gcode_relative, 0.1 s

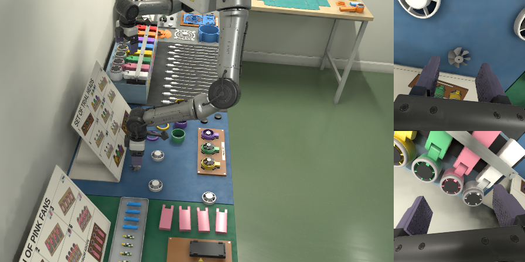R 150 -261 247, 0 -8 -100, -7 99 -8, 94. L 388 210 61, 0 0 -100, 59 81 0, 56. Base. Camera 1015 1210 1182, -52 -57 -64, -78 62 9

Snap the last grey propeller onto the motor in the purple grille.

T2 G91 G1 X2.1 Y-1.0 Z-2.2
